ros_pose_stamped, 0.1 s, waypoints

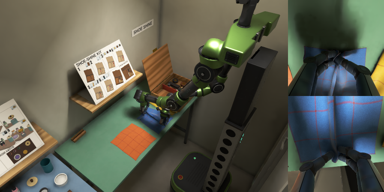R 374 148 861, 0 -2 -100, 1 -100 2, 9, tips 0 -13 144, 12 13 145, -12 13 145. L 574 148 864, -1 2 -100, 1 -100 -2, 0, tips 0 6 141, 12 -7 144, -12 -7 144. Base. Camera -288 1229 2240, 47 -59 -66, -78 -63 0
right_pose: {position: {x: 0.3743, y: 0.1477, z: 0.8606}, orientation: {x: 1.000, y: 0.005, z: 0.002, w: 0.008}}
right_gripper: {position: 0.0087}
right_thumb: {thumb_x: 0.0000, thumb_y: -0.0132, thumb_z: 0.1438}
right_index: {index_x: 0.0115, index_y: 0.0127, index_z: 0.1453}
right_middle: {middle_x: -0.0115, middle_y: 0.0125, middle_z: 0.1451}
left_pose: {position: {x: 0.5744, y: 0.1480, z: 0.8638}, orientation: {x: -1.000, y: -0.007, z: 0.002, w: 0.009}}
left_gripper: {position: 0.0000}
left_thumb: {thumb_x: 0.0000, thumb_y: 0.0063, thumb_z: 0.1413}
left_index: {index_x: 0.0115, index_y: -0.0075, index_z: 0.1441}
left_middle: {middle_x: -0.0115, middle_y: -0.0068, middle_z: 0.1442}
base: {forward: 0.0000, left: 0.0000, turn_left: 0.000}

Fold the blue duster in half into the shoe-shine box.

right_pose: {position: {x: 0.3746, y: 0.1477, z: 0.8613}, orientation: {x: 1.000, y: 0.004, z: 0.002, w: 0.009}}
right_gripper: {position: 0.0250}
right_thumb: {thumb_x: 0.0000, thumb_y: -0.0225, thumb_z: 0.1461}
right_index: {index_x: 0.0115, index_y: 0.0207, index_z: 0.1470}
right_middle: {middle_x: -0.0115, middle_y: 0.0213, middle_z: 0.1468}
left_pose: {position: {x: 0.5744, y: 0.1480, z: 0.8718}, orientation: {x: -1.000, y: -0.007, z: 0.003, w: 0.009}}
left_gripper: {position: 0.0009}
left_thumb: {thumb_x: 0.0000, thumb_y: -0.0087, thumb_z: 0.1331}
left_index: {index_x: 0.0115, index_y: 0.0072, index_z: 0.1372}
left_middle: {middle_x: -0.0115, middle_y: 0.0058, middle_z: 0.1380}
base: {forward: 0.0000, left: -0.0005, turn_left: 0.000}
